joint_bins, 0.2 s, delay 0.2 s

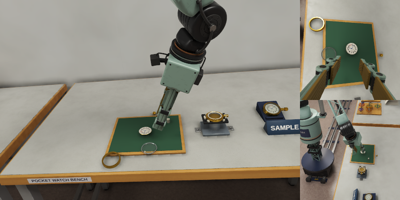R joints -47 46 95 32 48 32, 485 680 93, -33 22 -92, 19 97 17, 55. Torso joints 156. Camera 515 73 489, -9 87 -48, 99 5 -9

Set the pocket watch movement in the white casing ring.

137 131 147 181 132 114 80 128
